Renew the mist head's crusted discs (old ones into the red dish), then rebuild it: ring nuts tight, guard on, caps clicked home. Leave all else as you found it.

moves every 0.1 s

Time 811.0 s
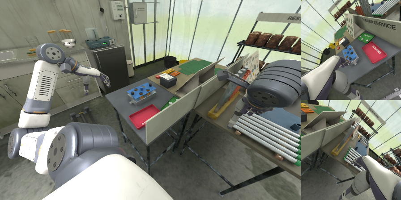C541 R580578314500600500577500564096t515488623i521606624m504606625r487607622l472604602e611539231 L432581366500600500423500436096t515512623i521394624m504394625r487393622l472396602e393590299 E550541

hold
B500502500
B500509501
B500518502
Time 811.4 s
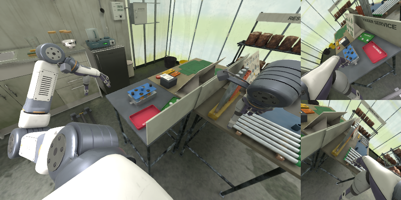C541 R580578314500600500577500564096t515488623i521606624m504606625r487607622l472604602e610539231 L431581366500600500423500436096t515512623i521394624m504394625r487393622l472396602e393590300 E550541

B500527502
B500534503
B500542503
B500550504
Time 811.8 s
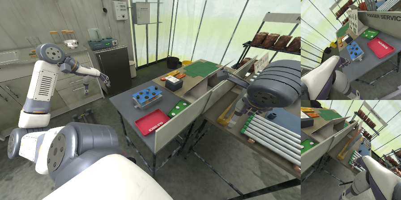C541 R580578314500600500577500564096t515488623i521606624m504606625r487607622l472604602e612539229 L431581366500600500423500436096t515512623i521394624m504394625r487393622l472396602e395590297 E550541

B501556505
B501561505
B501565505
B501568506
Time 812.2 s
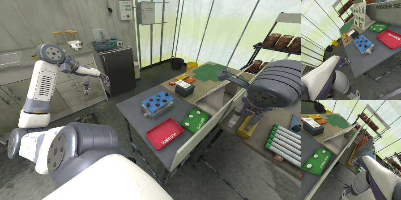C541 R580578313500600500577500564096t515488623i521606624m504606625r487607622l472604602e611539231 L432581366500600500423500436096t515512623i521394624m504394625r487393622l472396602e393590299 E550541

B501571506
B502571506
B503570506
B503570506
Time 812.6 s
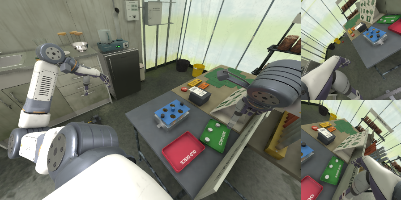C541 R580578313500600500577500564096t515488623i521606624m504606625r487607622l472604602e613539227 L432581366500600500423500436096t515512623i521394624m504394625r487393622l472396602e396590296 E550541

B502567506
B502565506
B503560505
B504555504
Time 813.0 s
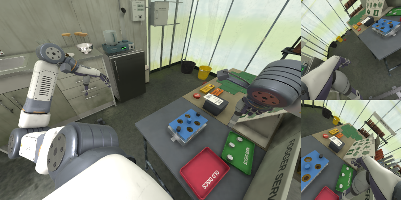C541 R580577313500600500577500564096t515488623i521606624m504606625r487607622l472604602e613539228 L432581366500600500423500436096t515512623i521394624m504394625r487393622l472396602e396590296 E550541

B503548504
B502540504
B502533503
B502524502
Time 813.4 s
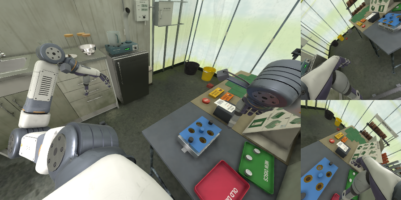C541 R580578313500600500577500564096t515488623i521606624m504606625r487607622l472604602e612539229 L432581366500600500423500436096t515512623i521394624m504394625r487393622l472396602e395590298 E550541

B501516501
B500508501
hold
hold
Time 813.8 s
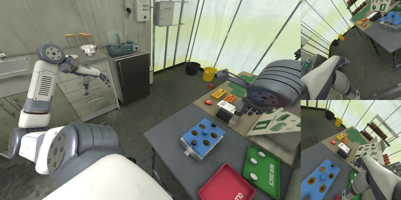C541 R580578314500600500577500564096t515488623i521606624m504606625r487607622l472604602e611539231 L432581366500600500423500436096t515512623i521394624m504394625r487393622l472396602e393590299 E550541

hold
hold
hold
hold
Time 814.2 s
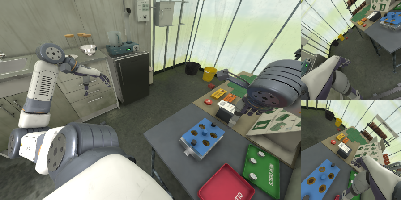C541 R580578313500600500577500564096t515488623i521606624m504606625r487607622l472604602e611539231 L432581366500600500423500436096t515512623i521394624m504394625r487393622l472396602e393590299 E550541

hold
hold
E495501
E476505
E445511
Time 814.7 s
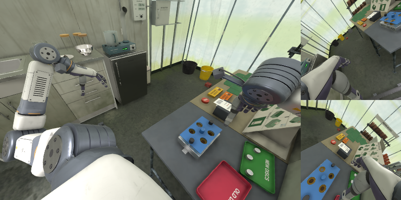C541 R576577318500600500574500568096t515488623i521606624m504606625r487607622l472604602e610539236 L425581362500600500426500433096t515512623i521394624m504394625r487393622l472396602e390590294 E547542

E411518
E383523
E366527
E363527
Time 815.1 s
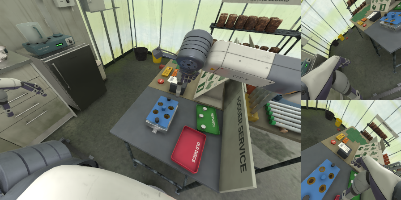C547 R525575344500600500533500594096t515488623i521606624m504606625r487607622l472604602e594537289 L371579313500600500466500406096t515512623i521394624m504394625r487393622l472396602e372588236 E519547

E375525
E401520
E436513
hold
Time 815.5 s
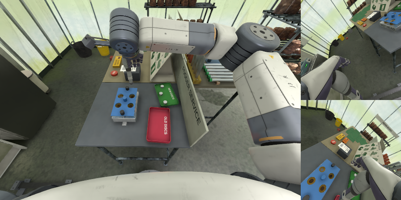C551 R480574347500600500495500600096t515488623i521606624m504606625r487607622l472604602e564536321 L349577259500600500505500400096t515512623i521394624m504394625r487393622l472396602e379587189 E497552

hold
hold
hold
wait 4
Li501500500m501500500r500516501l500505502
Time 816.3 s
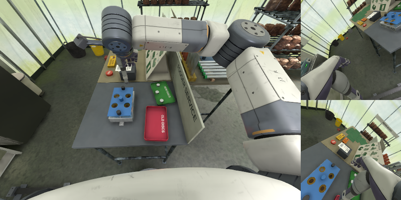C552 R474574346500600500491500600096t515488623i521606624m504606625r487607622l472604602e560535324 L347577253500600500509500400096t515512623i521394624m504394625r487393622l472396602e381586183 E494552

Li502500500r500543492l502529507
Li502500500m502500500r502562465l506558491
Lr503548448l507558463
Ll505533455
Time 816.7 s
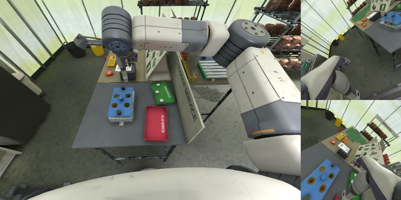C552 R474574346500600500491500600096t515488623i521606624m504606625r487607622l472604602e560535324 L347577253500600500509500400096t515512623i523394624m506394625r490460580l479460582e381586183 E494552

Ll501507467
Ll500500489
Lr500499495l500500495
R500496500
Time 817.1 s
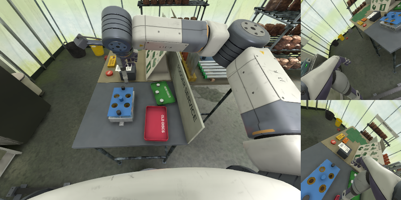C552 R474574346500600500491500600096t515488623i521606624m504606625r487607622l472604602e560535324 L347577253500600500509500400096t515512623i523394624m506394625r490460568l479461561e381586183 E494552

R500491500 Lr500500498
R501488500 Lr500500499
R503488499
R505489499
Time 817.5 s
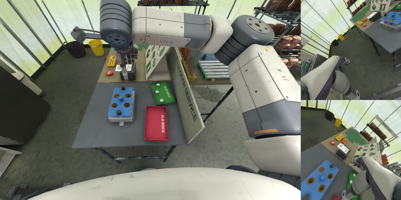C552 R475569346500600500491500600096t515488623i521606624m504606625r487607622l472604602e560533324 L347577253500600500509500400096t515512623i523394624m506394625r490460566l478461560e381586183 E494552

R507490499
R510492498
R513492498
R517493497
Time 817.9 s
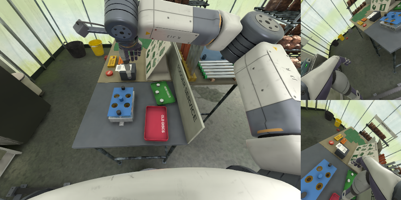C552 R479565345500600500491500600096t515488623i521606624m504606625r487607622l472604602e564531323 L347577253500600500509500400096t515512623i523394624m506394625r490460566l478461560e381586183 E494552

R520494496
R524495495
R527495495
R531496494
